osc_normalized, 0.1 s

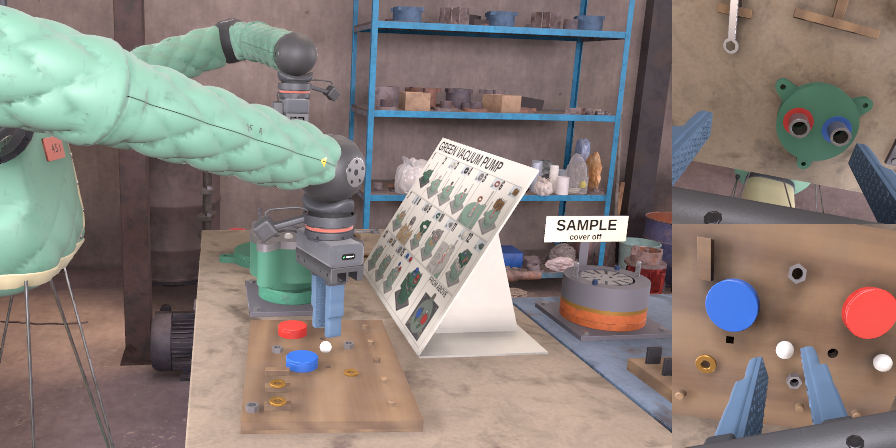R 606 -449 56, 0 0 -100, -34 94 0, 28. L 591 128 205, 0 0 -100, 6 -100 0, 110. Camera 508 -1324 389, 12 97 -22, 99 -11 3

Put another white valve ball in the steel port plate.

[0.001, 0.000, -0.018, -0.006, 0.003, 0.007, 0.49, 0.000, 0.000, 0.000, 0.000, 0.000, 0.000, -1.00]
